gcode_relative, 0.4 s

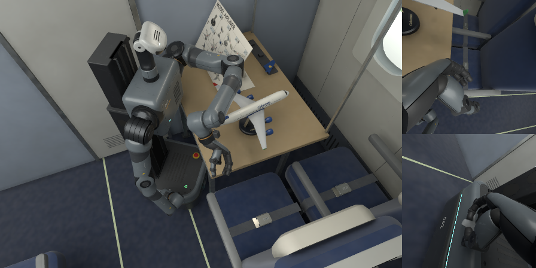R 53 -223 245, -2 22 -98, -97 24 7, 7, tips 17 28 107, 25 60 108, 6 44 74, -13 41 65. L 420 -290 965, 16 -80 -58, -57 -56 61, 50, tips 17 -13 124, 27 -80 125, 6 -80 124, -13 -40 67. Base. Camera 530 -736 1939, -20 51 -84, 96 27 -6

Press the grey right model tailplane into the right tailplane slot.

T1 G91 G1 X0.1 Y1.2 Z10.0 A0.0 B0.0 C0.0 S0.0
T1 M100 (thumb) 0.9 1.7 -0.6
T1 M100 (index) 0.0 -1.7 -0.2
T1 M100 (middle) 0.0 0.1 -2.6
T1 M100 (ring) 0.0 0.0 -2.5
